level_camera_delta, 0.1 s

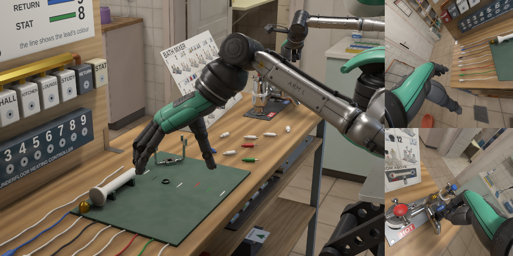R 341 493 1839, 1 100 1, -2 -1 100, 0, tips 15 43 124, 24 52 125, 6 52 125, -10 40 66, -22 39 60. L -29 375 798, -1 100 0, 100 1 -1, 96, tips 15 12 123, 21 -106 124, 4 -106 125, -13 -107 122, -28 -104 102. Base. Camera 648, 0 36 93, 100 0 0

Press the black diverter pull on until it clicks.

R500506500t502515494i499494497m499492496r500500498l501500498 L500500500 B500500500
